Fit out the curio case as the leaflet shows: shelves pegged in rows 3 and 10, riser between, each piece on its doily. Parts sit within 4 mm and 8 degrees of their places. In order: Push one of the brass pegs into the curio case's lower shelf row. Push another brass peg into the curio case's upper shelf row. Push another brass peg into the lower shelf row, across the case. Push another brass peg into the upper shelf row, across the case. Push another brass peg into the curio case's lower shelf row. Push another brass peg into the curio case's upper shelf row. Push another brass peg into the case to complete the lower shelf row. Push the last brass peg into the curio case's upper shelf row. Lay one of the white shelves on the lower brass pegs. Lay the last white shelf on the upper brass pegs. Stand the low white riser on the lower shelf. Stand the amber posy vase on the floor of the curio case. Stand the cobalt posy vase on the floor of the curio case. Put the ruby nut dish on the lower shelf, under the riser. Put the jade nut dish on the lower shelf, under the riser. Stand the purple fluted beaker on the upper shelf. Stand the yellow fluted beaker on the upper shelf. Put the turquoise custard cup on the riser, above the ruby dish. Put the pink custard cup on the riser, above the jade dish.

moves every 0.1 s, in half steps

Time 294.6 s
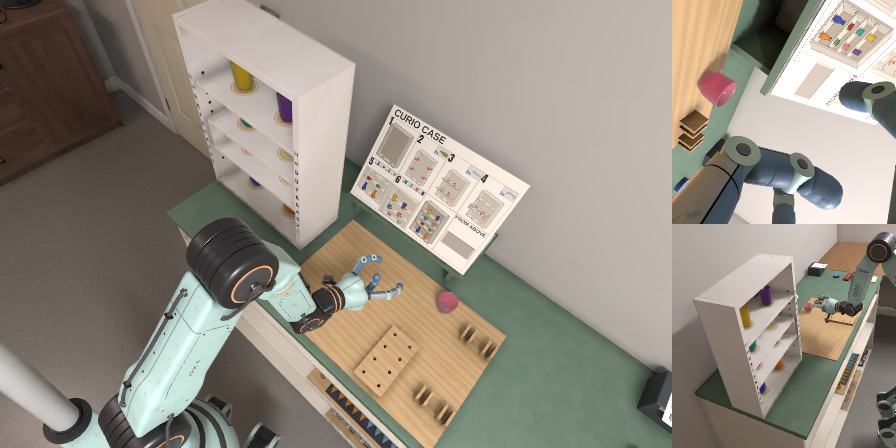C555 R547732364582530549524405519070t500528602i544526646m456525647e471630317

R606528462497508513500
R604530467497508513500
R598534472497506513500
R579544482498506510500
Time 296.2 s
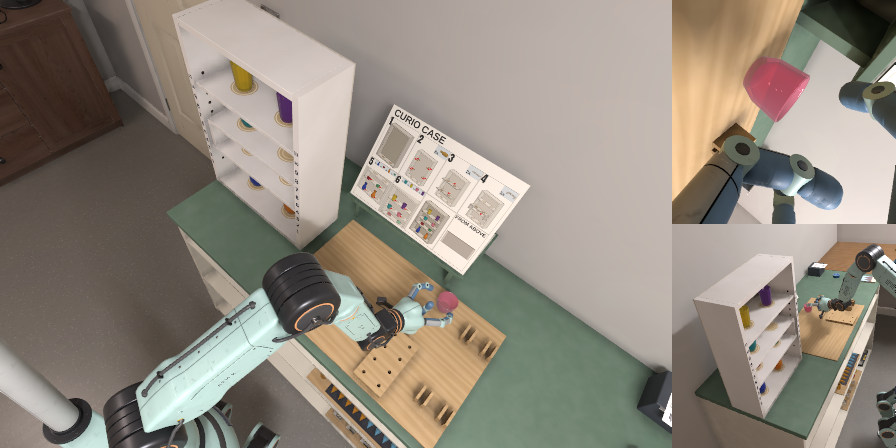C555 R582755357580541543536409520071t500528602i544526646m456525647e494650316

R534538519
R534536519
R531534518
R525526514
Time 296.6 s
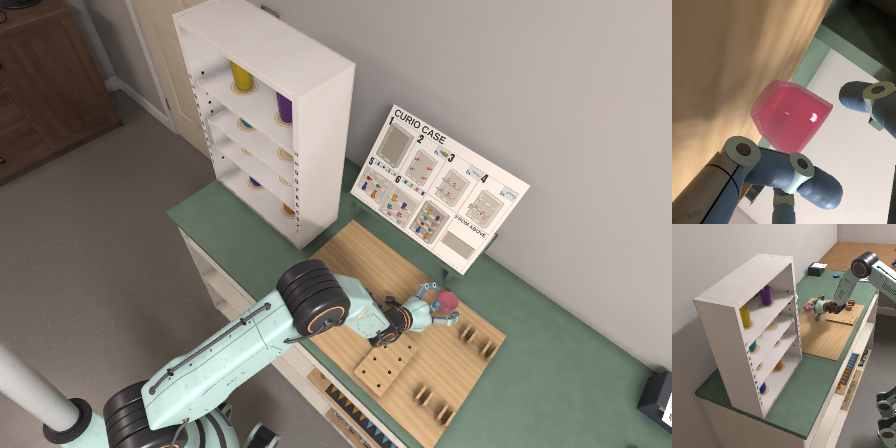C555 R589763362580542542537409520070t500528602i544526646m456525647e498660319

R518518509
R508510503
hold
hold
hold
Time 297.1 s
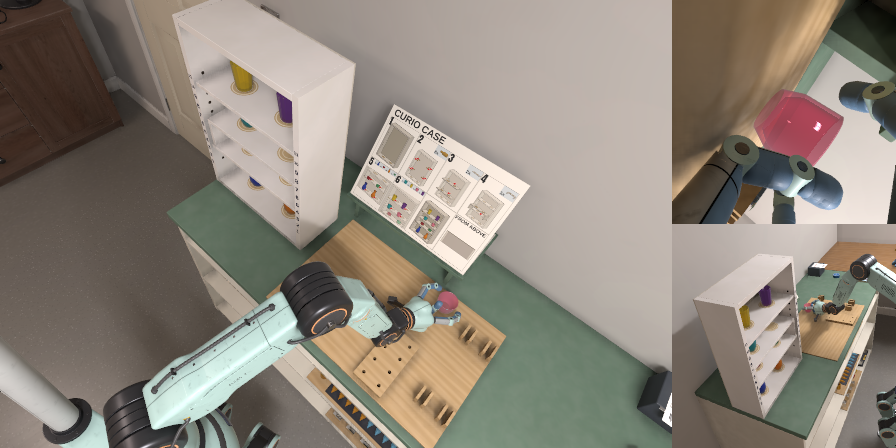C555 R591764362580542542537409520070t500528602i544526646m456525647e500663320

Ri487493500m513493500
hold
Ri489494500
hold
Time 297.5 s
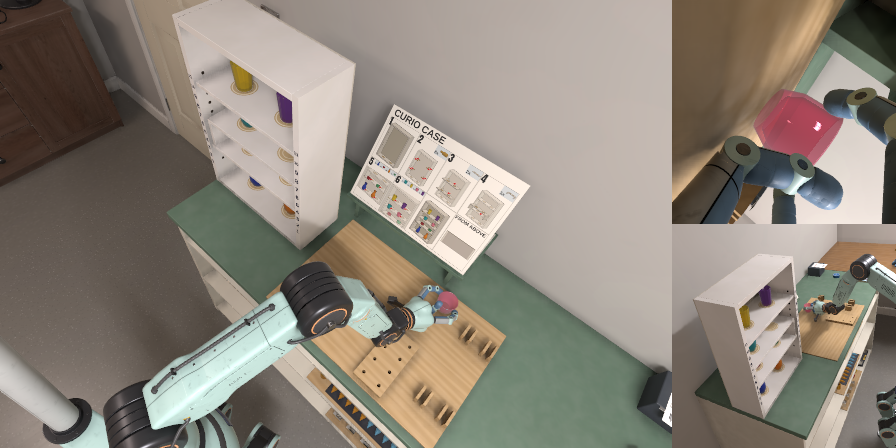C555 R591764362580542542537409520055t500528602i534520647m466519647e500663320

Ri494496500m506497499
Ri492495499m508496498
Ri490494498m510495497
Ri488494497m512495496
Ri486494496m514495496
R500502500m515496496
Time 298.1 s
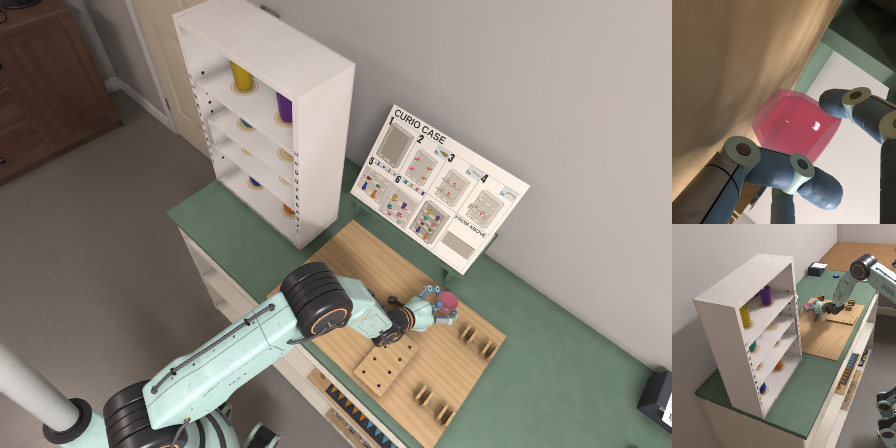C555 R591764362581542542537409520052t500528602i533517647m468517646e500663319

hold
hold
R500492500
R500478500
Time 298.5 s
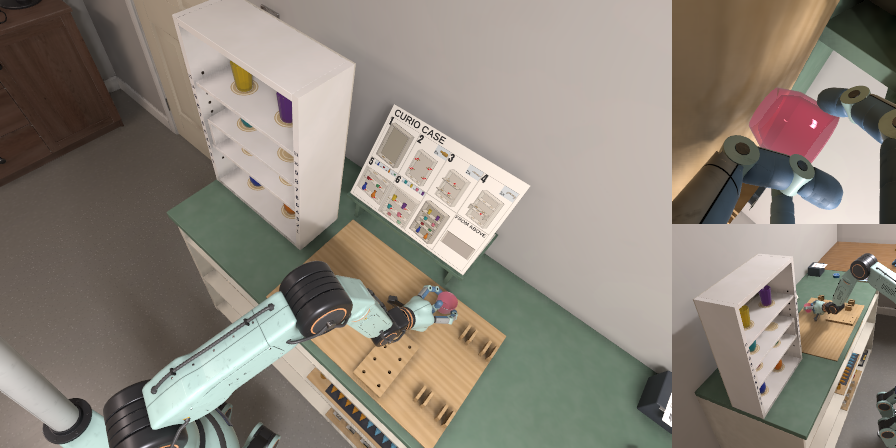C555 R591764362580542542537409520051t500528602i533516647m468517646e500662319

R500456500
R496440500
R481432503501498497500
R462432508503496496500
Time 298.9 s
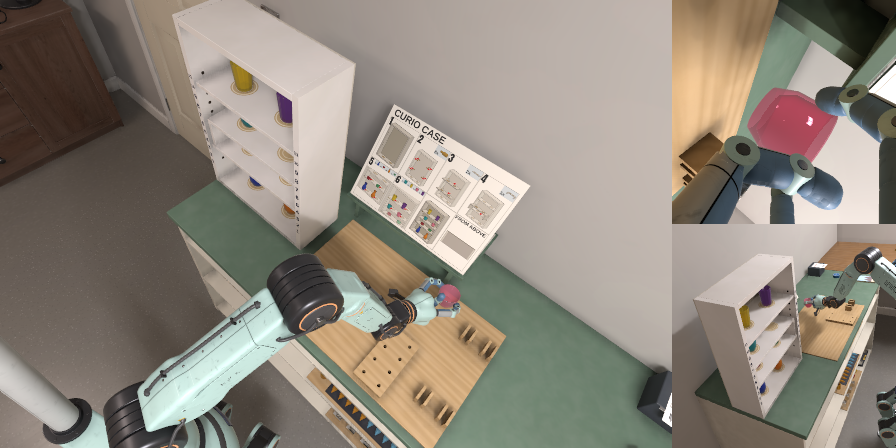C555 R588750363581541543535409520051t500528602i533514646m468516646e495653317

R435436513502494495500
R413448515502492495500
R398454520504492494500
R393460523504492491500
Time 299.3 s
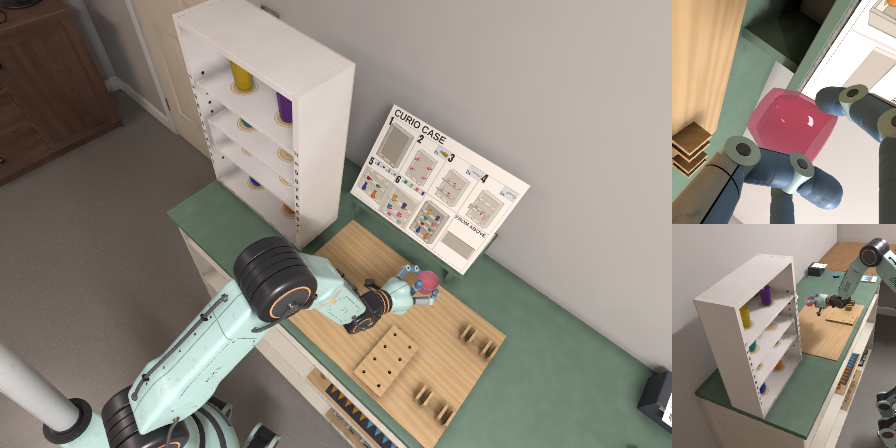C555 R572740366580537548531407520051t500528603i533514646m468516646e484640317

R389460525503492492500
R390460527504492494500
R388458528504492495500
R391458528504492495500
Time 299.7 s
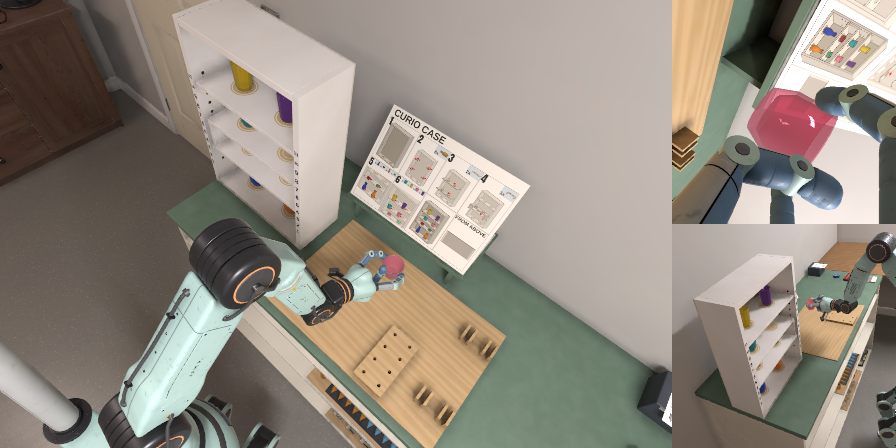C555 R544729372578531554525405518051t500528602i533514646m468516646e470630318

R390458531503492496500
R391458533503492496500
R390456536
R393458537502494499500
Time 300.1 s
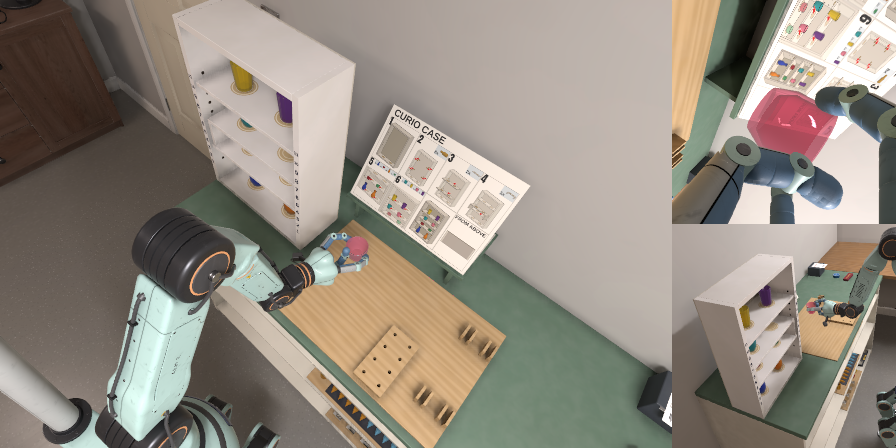C555 R520720379577528558522404518051t500528602i533514646m468516646e455622316

R394458538501492502500
R394456538501492502500
R395454540499492503500
R396456542497492504500
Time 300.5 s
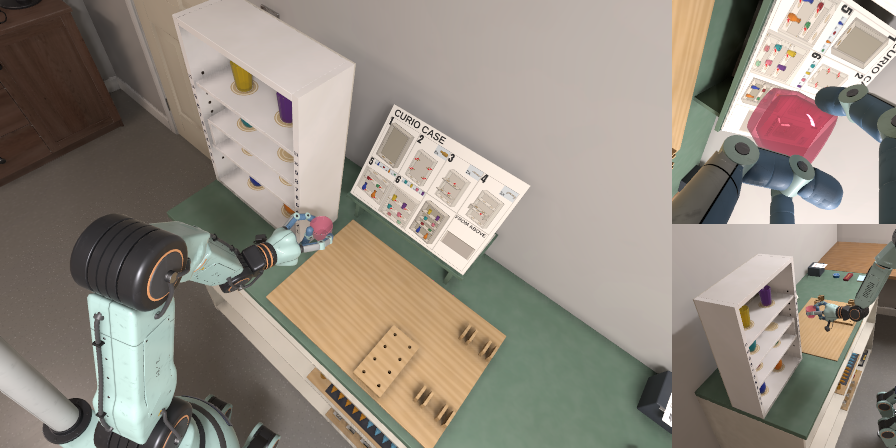C555 R497710387573530562522405520051t500528602i533514646m468516646e441616309

R396454546497492504500
R398454547497492504500
R401454548496490506500
R402454550495490507500
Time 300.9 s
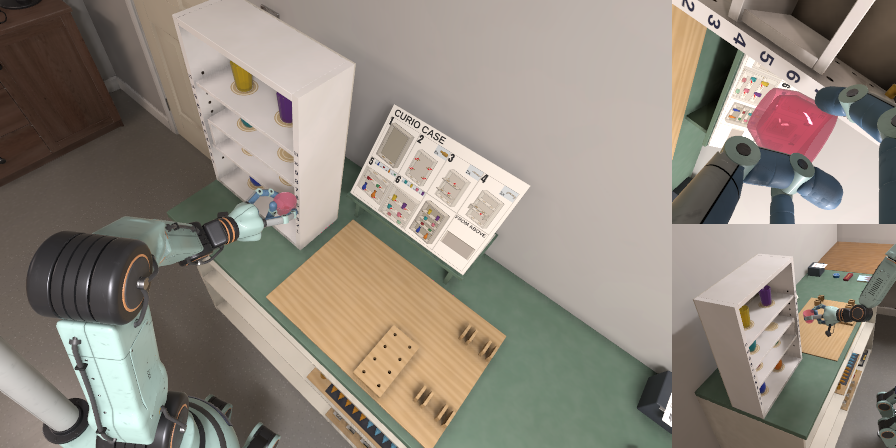C555 R477701396569533565524406523051t500528602i533514646m468516646e434612301

R405454551495490507500
R407456556493490508500
R428468561494490505500
R450480566496492505500
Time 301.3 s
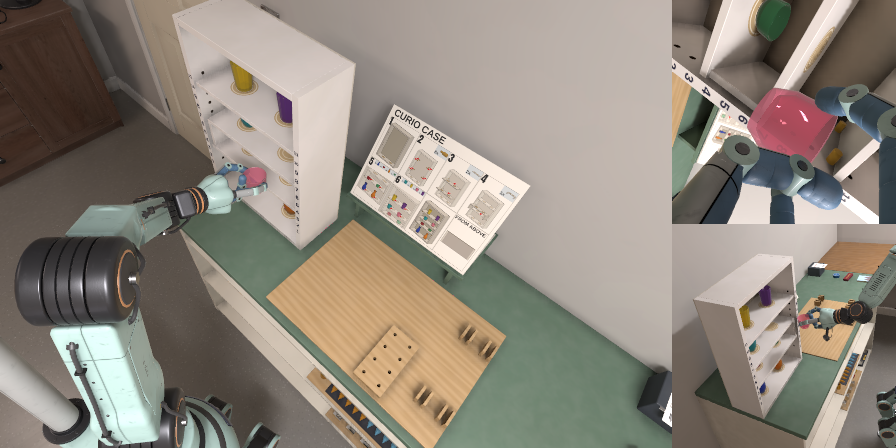C555 R456692410562540567527408530051t500528602i533514646m468516646e431612300

R477494561497496504500
R495502552
R502502530500498500500
hold
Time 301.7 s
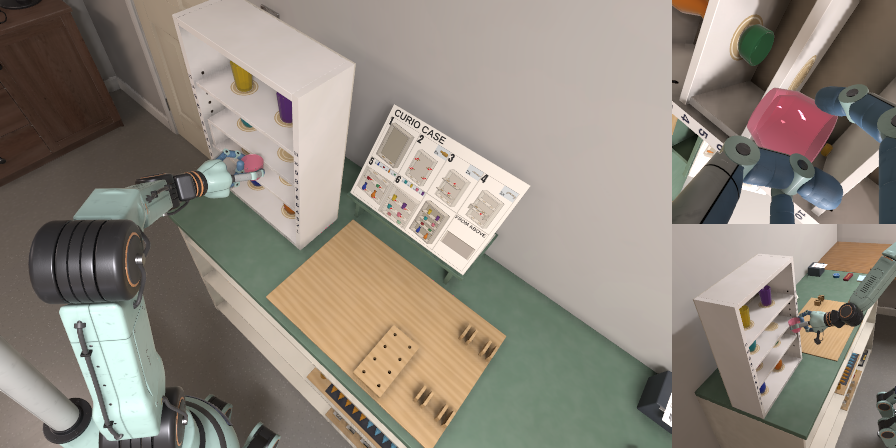C555 R455692419561542567528409531051t500528602i533514646m468516646e430614308

hold
hold
R510504511504500500500
R523508522508500498500
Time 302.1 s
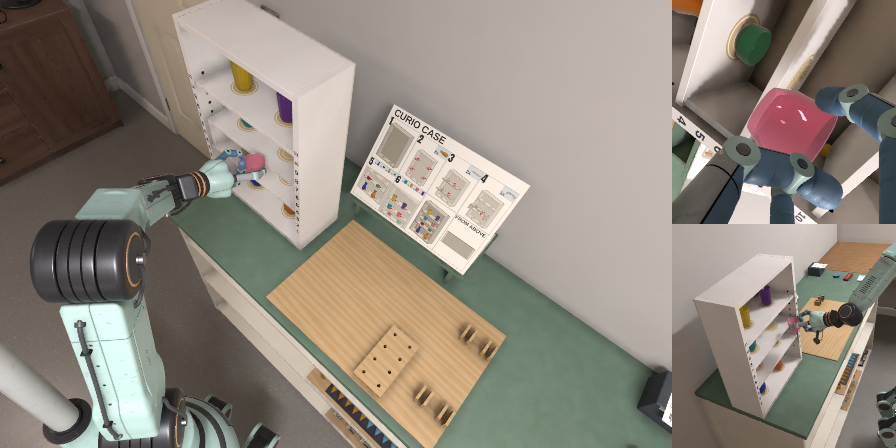C555 R456693420561540569527408529051t500528603i533514646m468516646e430614308

R535508534508500498500
R543504545506500499500
R547504552
R550502555
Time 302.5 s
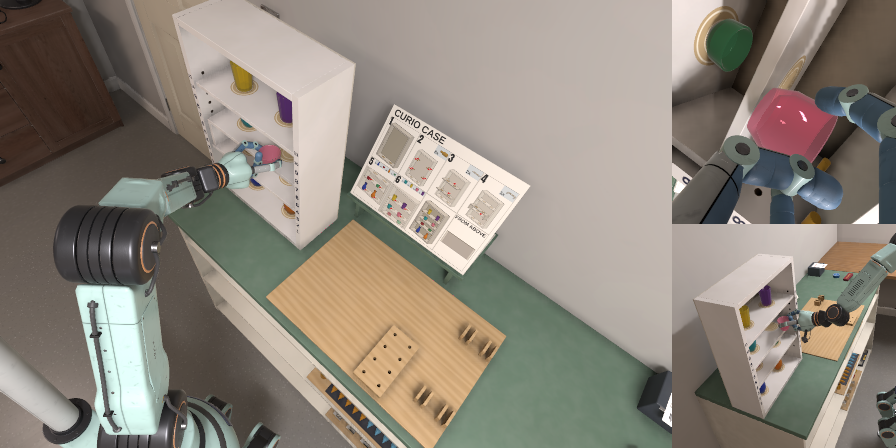C555 R466694431561537570527407526051t500528602i533514646m468516646e432618316

R549500552
R545500549
R536502540
R527504531
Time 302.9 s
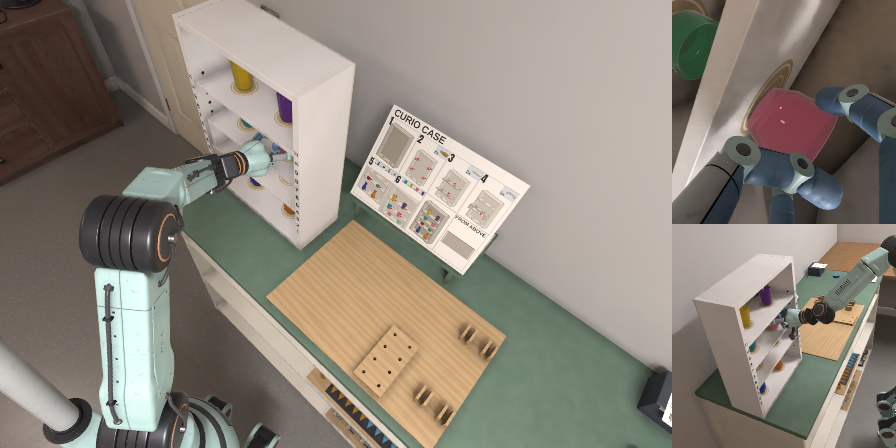C555 R475694441561537570527407526051t500528602i533514646m468516646e435622324

R518504518
R509506509
hold
R501500502502500499500
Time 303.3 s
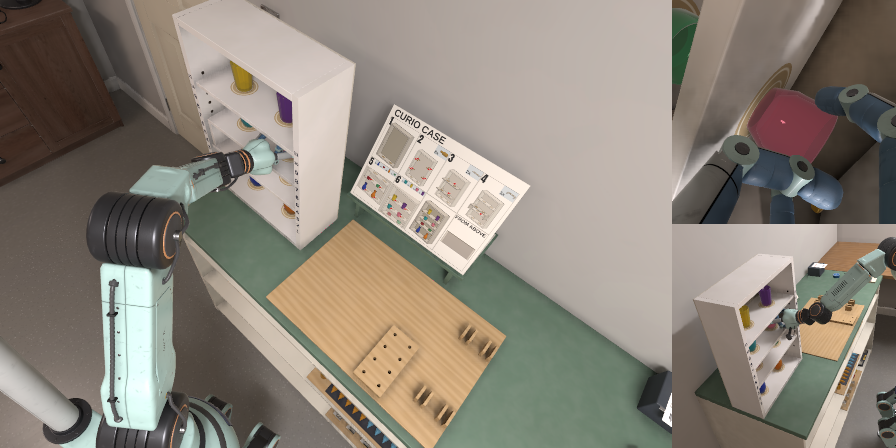C555 R477695442561537570527407526051t500528602i533514646m468516646e436624326

R500500500
hold
Ri510506500m490505500
Ri514508501m486508501
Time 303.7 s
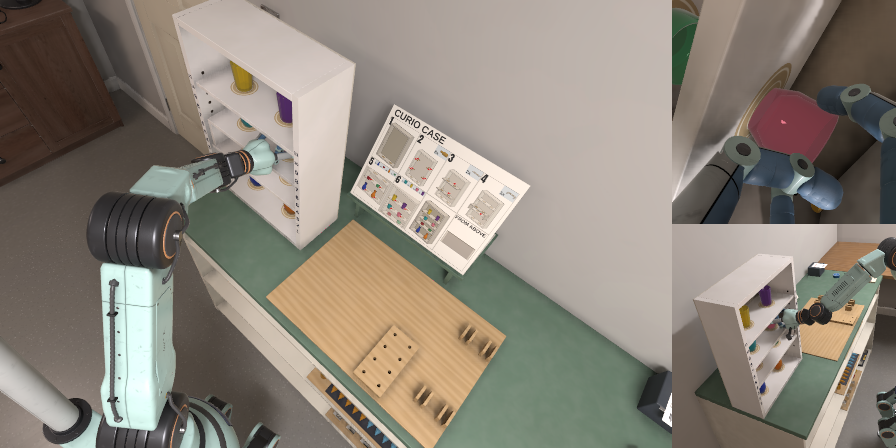C555 R477695442561537570527407525056t500528602i536516647m465518646e436624326

Ri515509501m485509501
Ri511508499m488508499
Ri502504499m498503499
Ri497502499m502500499
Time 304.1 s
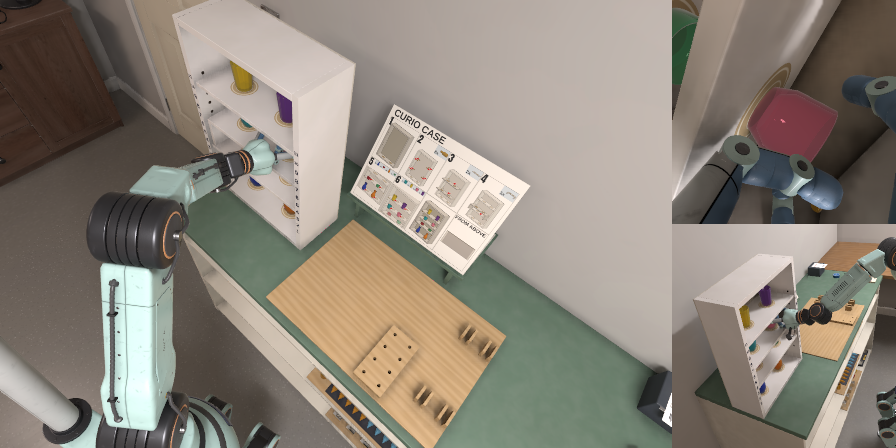C555 R477695442561537570527407525075t500528602i548525647m452526646e436624326

Rm504499500
Ri497500500
hold
hold
R488498486
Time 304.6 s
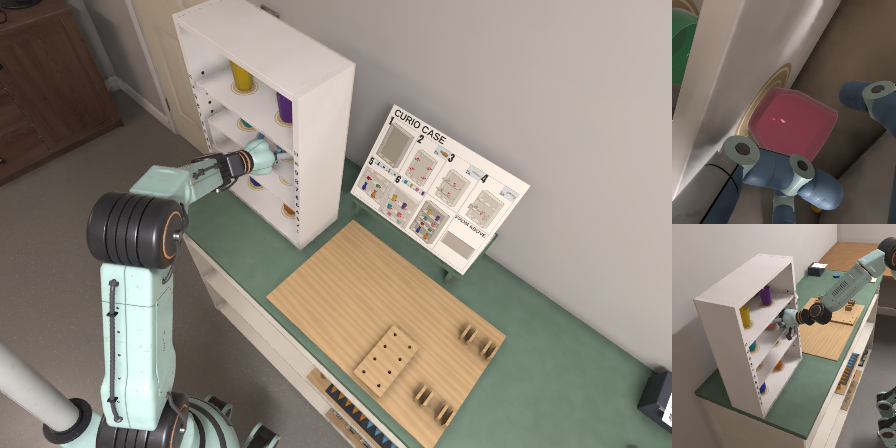C555 R477695442561537570527407525071t500528602i544525646m456525646e436624326

R474496471
R459494456
R446492442
R435490430
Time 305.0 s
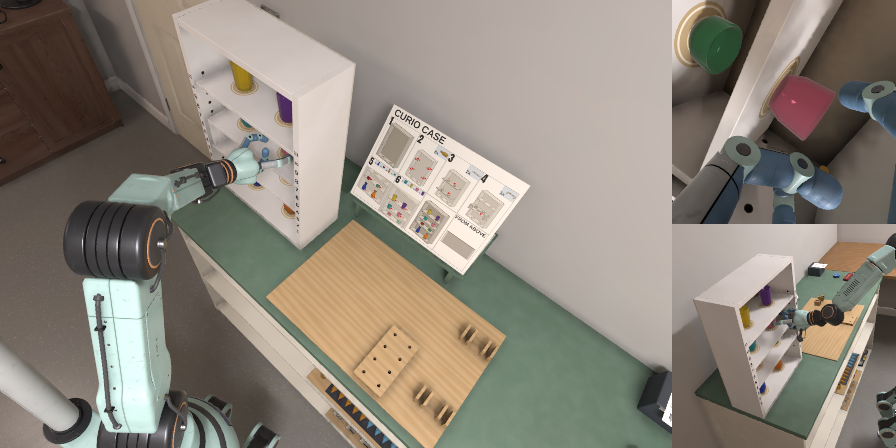C555 R467694431561536570526407525071t500528602i544525646m456525646e433619319

R431490423
R428488420
R428488420
R438488431
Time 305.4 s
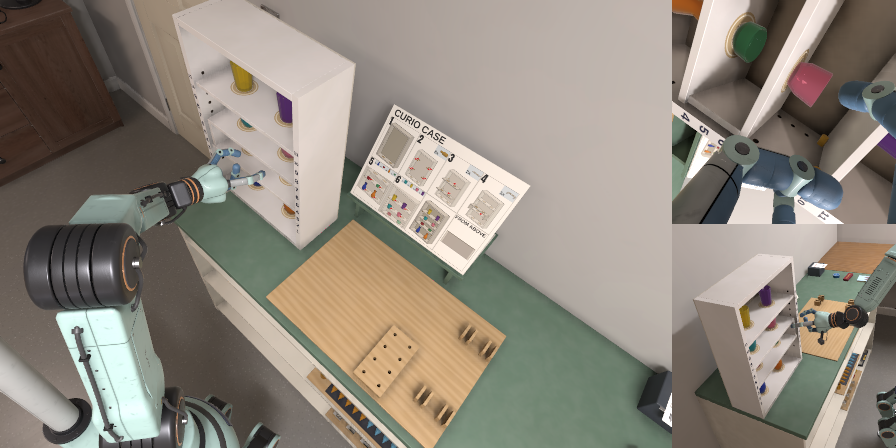C555 R453691416561536571526407525071t500528602i544525646m456525646e430613306

R450490445
R472496472
R491498491
R500500500
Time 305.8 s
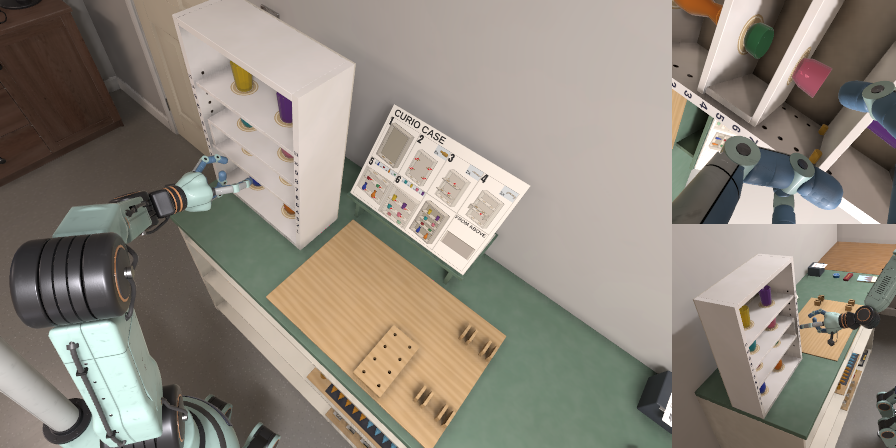C555 R446690408561536570526407525071t500528602i544525646m456525646e430612301

hold
Rt500496510i511507500m490506500
Rt500485525i507505501m493504501
Rt500484525i507504501m494504501
Rt500484518i505503501m495503501
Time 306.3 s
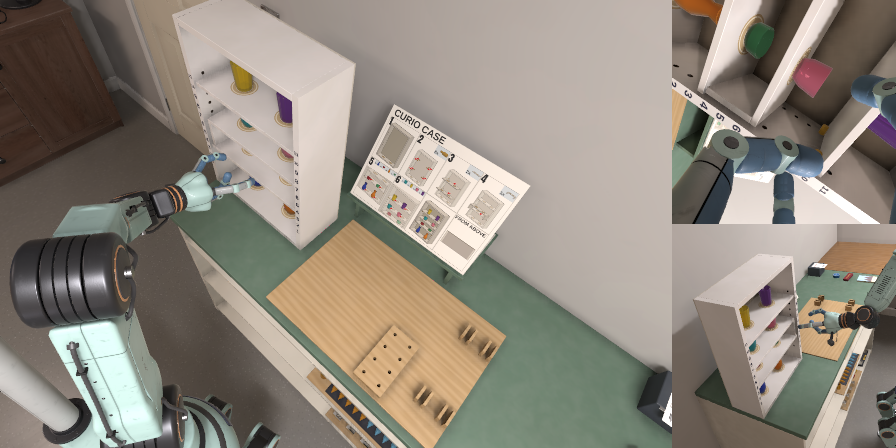C555 R446690408561536570526407525075t500516625i552530647m448530647e430612301

Rt500484512i505503501m495503501
Rt500475518i505503501m495503501
Rt500474516i505503500m495503500
Rt500471513i505503500m495503500
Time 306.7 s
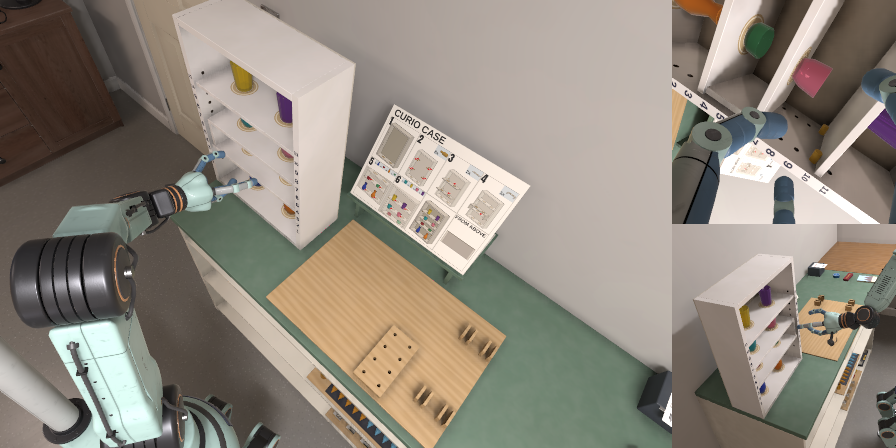C555 R446690408561536570526407525081t500489646i559534648m442534648e430612301

Rt500469509i506503500m495503500
Rt500469505i505503500m495503500
Rt500473500i506503499m495503499
Rt500474497i506504498m495503499
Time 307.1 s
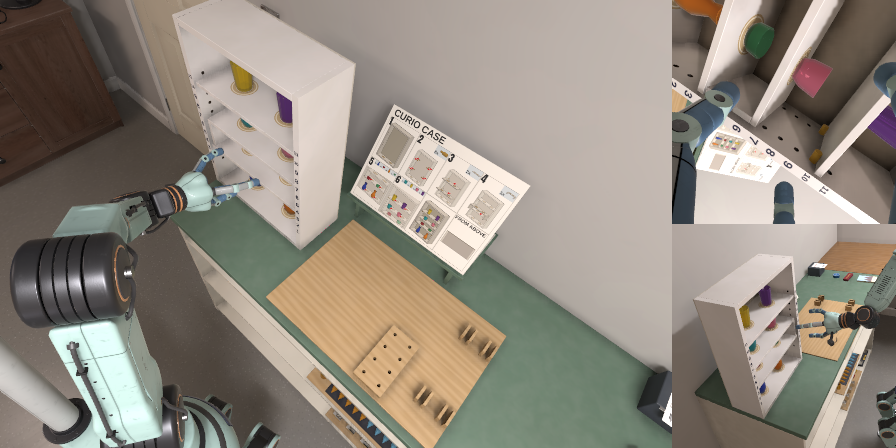C555 R446690408561536570526407525117t500451654i566538648m435537648e430612301

Rt500475495m495503499
Rt500478495i503502499m496503499
Rt500485496m497502500
Rt500490497m498501500
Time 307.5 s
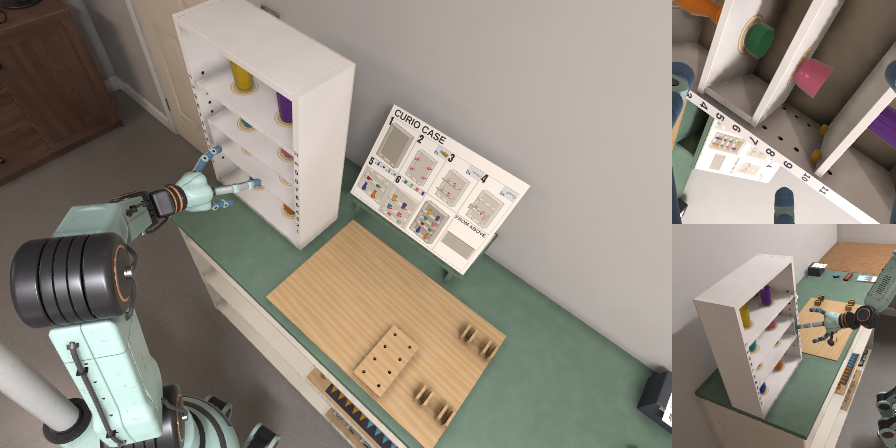C555 R446690408561536570526407525142t500422648i571541646m430541647e430612301

Rt500495498
Rt500498499
hold
hold
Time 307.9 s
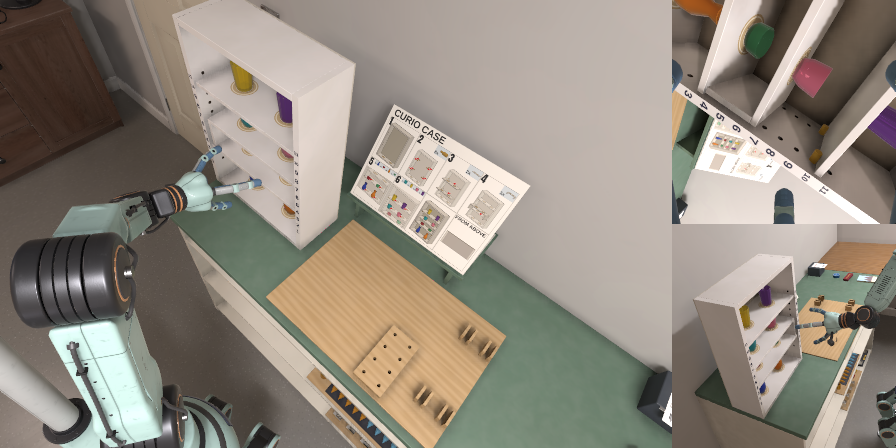C555 R446690408561536570526407525142t500418647i571541646m429541647e430612301

hold
hold
hold
hold
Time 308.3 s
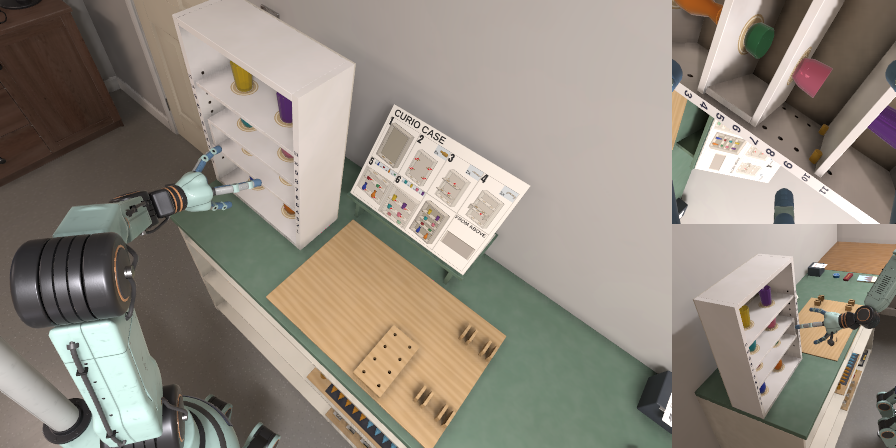C555 R446690408561536570526407525142t500418647i571541646m429541647e430612301

hold
hold
hold
hold
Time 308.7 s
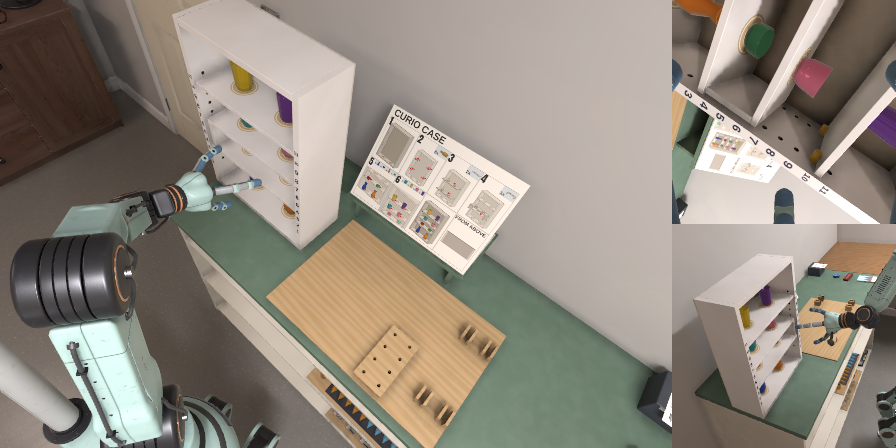C555 R446690408561536570526407525142t500418647i571541646m429541647e430612301

done
